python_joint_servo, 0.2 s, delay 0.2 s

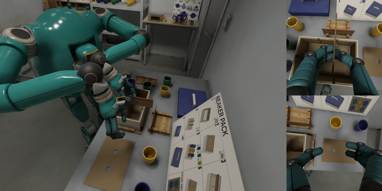R joints 74 62 -50 101 -108 83 -66, 560 -217 184, 37 9 -93, 47 -88 10, 53, tips 0 -36 133, 12 35 134, -12 35 134. L joints 93 18 -75 98 -127 109 25, 463 -31 149, 52 26 -81, 38 -92 -6, 0, tips 0 8 145, 12 -7 147, -12 -7 146. Torso joints 474. Base. Camera 792 -452 645, -39 63 -67, 83 55 3
right.servo_j([1.292, 1.083, -0.874, 1.770, -1.889, 1.443, -1.152])
right.gripper.move(0.053)
right.move_thumb(0.000, -0.036, 0.133)
right.move_index(0.012, 0.035, 0.134)
right.move_middle(-0.012, 0.035, 0.134)
left.servo_j([1.631, 0.315, -1.302, 1.716, -2.220, 1.904, 0.435])
left.gripper.move(0.000)
left.move_thumb(0.000, 0.008, 0.145)
left.move_index(0.012, -0.007, 0.147)
left.move_middle(-0.012, -0.007, 0.146)
torso.move(0.474)
base.move(0.000, 0.000, 0.000)

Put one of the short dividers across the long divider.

right.servo_j([1.292, 1.082, -0.874, 1.769, -1.889, 1.443, -1.153])
right.move_thumb(0.000, -0.036, 0.132)
right.move_index(0.012, 0.034, 0.134)
left.servo_j([1.756, 0.256, -1.427, 1.753, -2.070, 1.851, 0.628])
left.move_thumb(0.000, -0.001, 0.140)
left.move_index(0.012, 0.001, 0.143)
left.move_middle(-0.012, 0.001, 0.143)
